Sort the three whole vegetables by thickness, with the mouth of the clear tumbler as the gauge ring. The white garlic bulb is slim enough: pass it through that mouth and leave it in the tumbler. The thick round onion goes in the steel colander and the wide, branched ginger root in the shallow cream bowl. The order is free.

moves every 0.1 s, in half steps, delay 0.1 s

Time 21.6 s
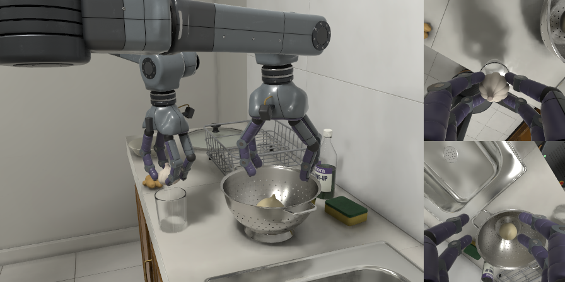C518 R533581448505600502409503540088t522446676i522553676m478553676r478447676e454505376 L471599486500600500572500431033t522526675i522474675m478474675r478526675e402517563

L500528500
L500534497
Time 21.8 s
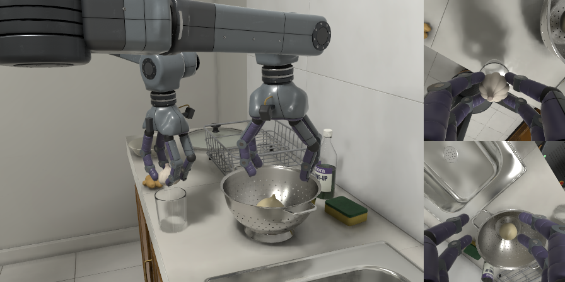C518 R533581448505600502409503540088t522446676i522553676m478553676r478447676e454505376 L471600486500600500572500431033t522526675i522474675m478474675r478526675e402517563

L501534498
L503530500
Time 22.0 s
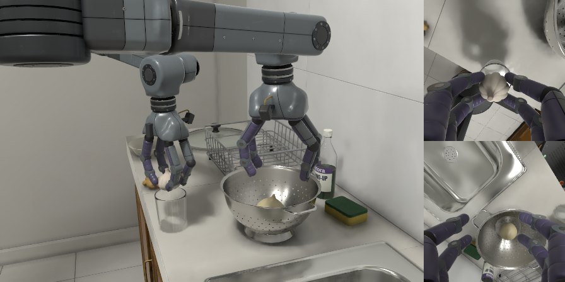C518 R533581448505600502409503540088t522446676i522553676m478553676r478447676e454505376 L471604486500600500572500431033t522526675i522474675m478474675r478526675e402519563

L502522501t500493498i500510497m500510497r500491498
L502514501t500498499i500503499m500503499r500497499
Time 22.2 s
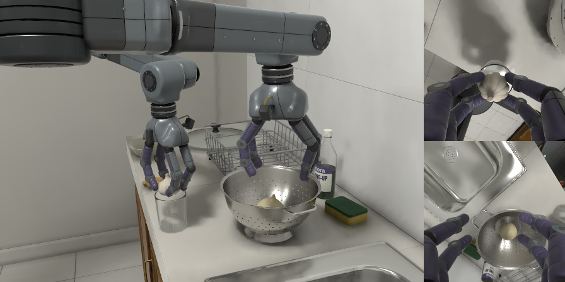C518 R533581448505600502409503540088t522446676i522553676m478553676r478447676e454505376 L471607485500600500572500431033t522526675i522474675m478474675r478526675e402520562

Lt500501500i500499500m500499500r500501500
Lt500502500i500498500m500498500r500502500
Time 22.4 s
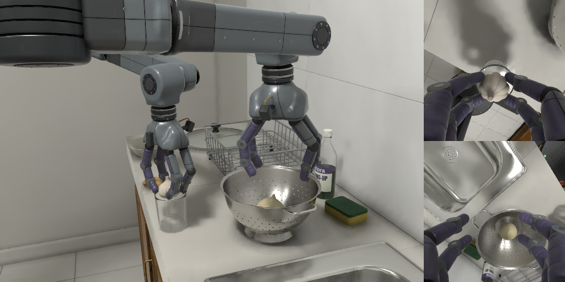C518 R533581448505600502409503540088t522446676i522553676m478553676r478447676e454505376 L471608485500600500572500431034t523527675i522473675m478473675r478526675e402521562

Lt500503500i500497500m500497500r500503500
Lt500504500i500496500m500496500r500504500
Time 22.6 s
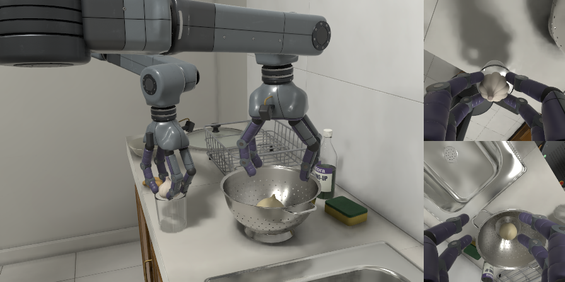C518 R533581448505600502409503540088t522446676i522553676m478553676r478447676e454505376 L471608485500600500572500431037t523528675i522472675m478472675r478528675e402521562

Lt500504500i500495500m500495500r500505500
hold
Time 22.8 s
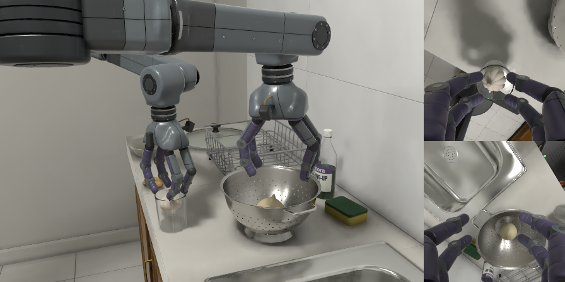C518 R533581448505600502409503540088t522446676i522553676m478553676r478447676e454505376 L471608485500600500572500431041t523531675i522470675m478470675r478530675e402521562

hold
Lt500501500
